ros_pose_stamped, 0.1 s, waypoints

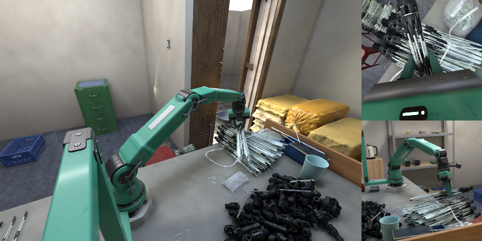R 684 146 144, 33 7 -94, 76 -62 22, 36. Camera 19 -437 615, 37 80 -47, 91 -42 0
pose: {position: {x: 0.6840, y: 0.1460, z: 0.1441}, orientation: {x: 0.883, y: 0.436, z: 0.168, w: 0.043}}
gripper: {position: 0.0356}

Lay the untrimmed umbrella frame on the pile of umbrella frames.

pose: {position: {x: 0.6857, y: 0.1497, z: 0.1443}, orientation: {x: 0.817, y: 0.552, z: 0.157, w: 0.064}}
gripper: {position: 0.0259}
